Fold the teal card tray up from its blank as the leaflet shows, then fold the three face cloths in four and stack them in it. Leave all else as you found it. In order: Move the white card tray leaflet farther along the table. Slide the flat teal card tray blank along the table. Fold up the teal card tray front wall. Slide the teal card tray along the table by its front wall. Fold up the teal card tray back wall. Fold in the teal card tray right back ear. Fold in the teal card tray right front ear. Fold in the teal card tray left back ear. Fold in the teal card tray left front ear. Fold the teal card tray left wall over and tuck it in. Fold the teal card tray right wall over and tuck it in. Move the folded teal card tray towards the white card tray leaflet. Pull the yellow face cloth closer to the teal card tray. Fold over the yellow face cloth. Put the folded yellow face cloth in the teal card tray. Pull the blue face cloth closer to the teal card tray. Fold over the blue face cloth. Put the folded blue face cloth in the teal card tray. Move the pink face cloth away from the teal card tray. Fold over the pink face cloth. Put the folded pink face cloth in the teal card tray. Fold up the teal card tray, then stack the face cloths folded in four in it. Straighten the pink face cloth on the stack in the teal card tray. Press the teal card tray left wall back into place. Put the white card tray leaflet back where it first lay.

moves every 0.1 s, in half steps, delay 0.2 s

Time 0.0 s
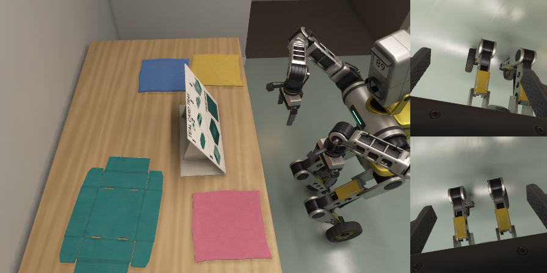C552 R585730465500600500484500599110e605688533 L609735398500600500484500599110e667678355

hold
R495494502500502504500
R488486507498502513500
R482478514498504519500
R477472516498506523500
R474468517498506528500
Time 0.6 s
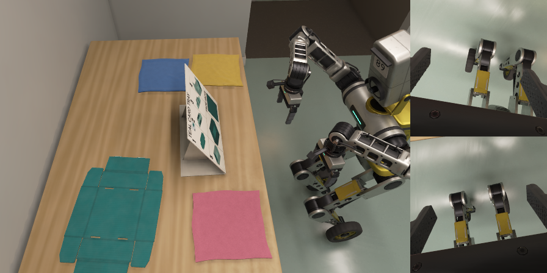C552 R583727466492600499486500599110e606687535 L609735398500600500484500599110e667678355

R471464519499508530500
R471462519497508530500
R471464519497506530500
R473464520500506529500
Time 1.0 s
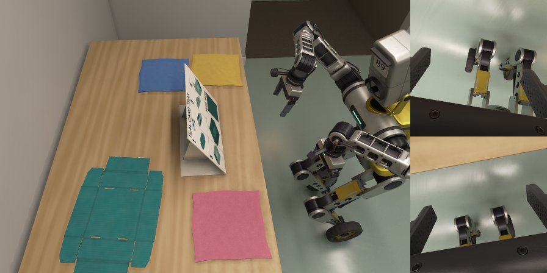C552 R577720470470595498491499600110e610683539 L609735398500600500484500599110e667678355

R474466518499508526500
R477470516497506525500e520488514
R481476513499504522500
R489482508500504513500
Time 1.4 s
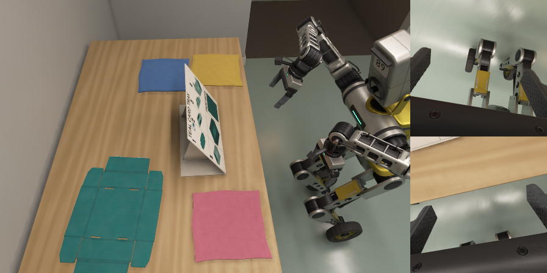C552 R571712474451587498497500600110e615681543 L609735398500600500484500599110e667678355

R494492504
R497498501499500502500
hold
hold
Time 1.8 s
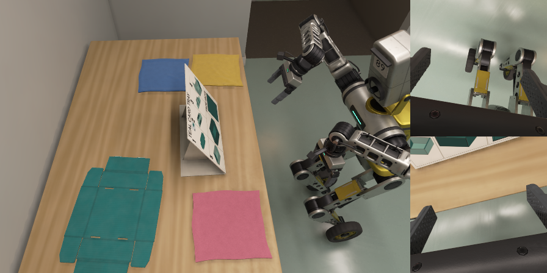C552 R569710475446584499498500600110e616680544 L609735398500600500484500599110e667678355

R502498510500504500500
R501492525502512501500
R501484540503520504500
R501480549503524504500
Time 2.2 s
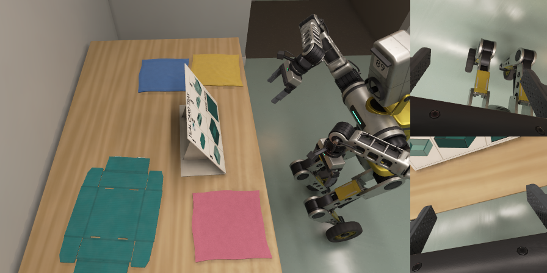C552 R569709477445584500501500600110e616680545 L609735398500600500484500599110e667678355

R501478558500528504500
R501476563502532505500
R502476565502532505500
R503474568502532505500e523490517
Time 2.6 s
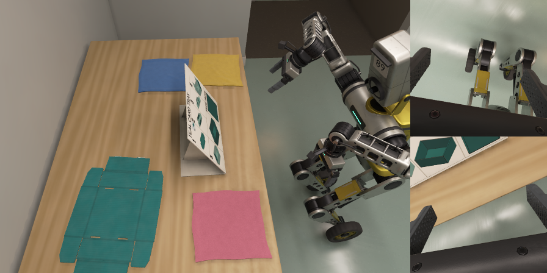C552 R569704490444581514523499597110e620679549 L609735398500600500484500599110e667678355

R503474568503534504500e524490516
R504474566503534504500e519494511
R502476561502530505500e522492510
R504478557502528505500e527486508
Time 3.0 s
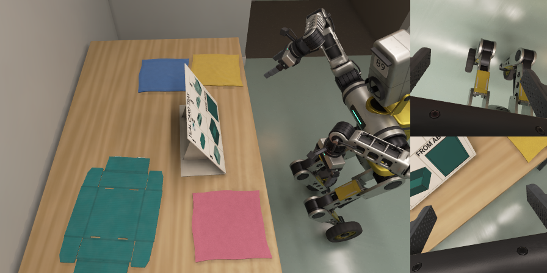C552 R570699505447579529547499588110e625678553 L609735398500600500484500599110e667678355

R505480551503526504500e523486507
R503482541503520504500e515492505
R501488527501514503500
R501496512
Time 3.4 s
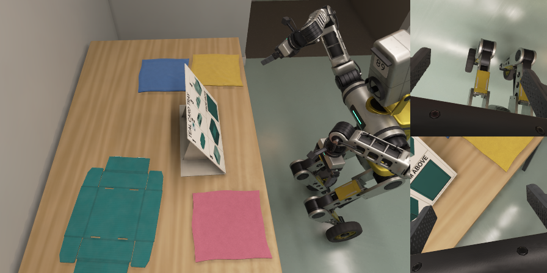C552 R570694516450577540563500578110e630675555 L609735398500600500484500599110e667678355

hold
R500500500
hold
R500498500 L500496500
R500490500e500490500 L500488500e500490500
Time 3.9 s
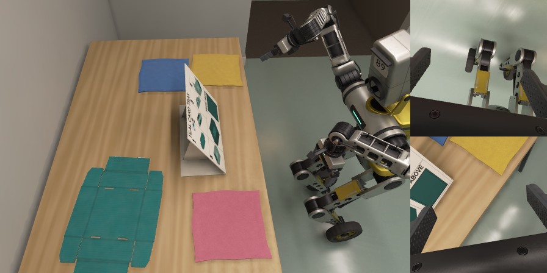C552 R571693518451577542565500576110e630675555 L609735398500600500484500599110e667678355

R500478500e500476500 L500478500e500478500
R500468500e500466500 L500470500e500466500
R500460500e499460497 L500460500e500460500
R500450500e500456496 L500450500e501456503
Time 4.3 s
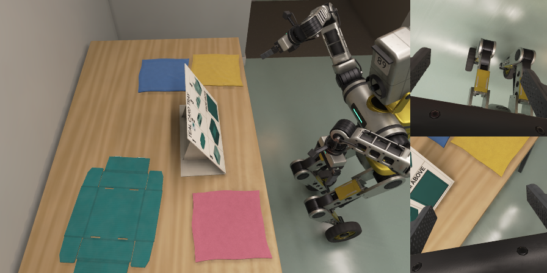C552 R571689518451577542565500576110e630671555 L609730398500600500484500599110e667674355

R501448498e500456496 L500450500e501456503
R501456498e499458497 L500456500e500458500
R500462500e500460500 L500460500e500460500
R499460502e500460500 L500460500e500462500
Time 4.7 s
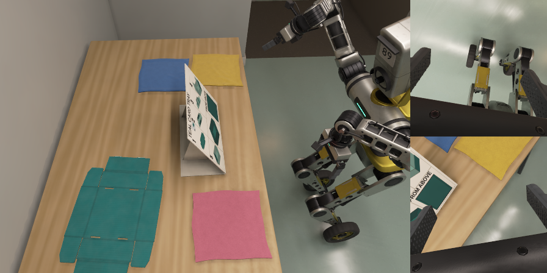C552 R571678518451577542565500576110e630661554 L609720398500600500484500599110e667664355

R499462502e500460500 L500462500e500462500
R500462500e500460500 L500462500e500460500
R500460500e498460499 L500460500e500460500
R500460500e498460499 L500462500e500460500
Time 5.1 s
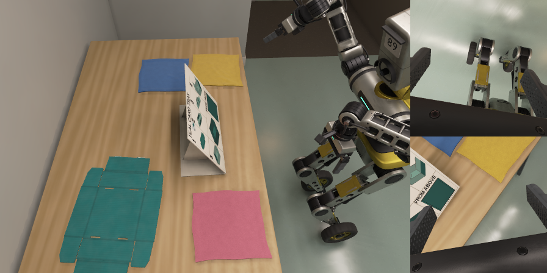C552 R571669518451577542565500576110e630652554 L609711398500600500484500599110e667655355

R500460500e500460500 L500462500e500460500
R500460500e500460500 L500460500e500460500
R500460500e500460500 L500460500e500460500
R500462500e500460500 L500462500e498460499
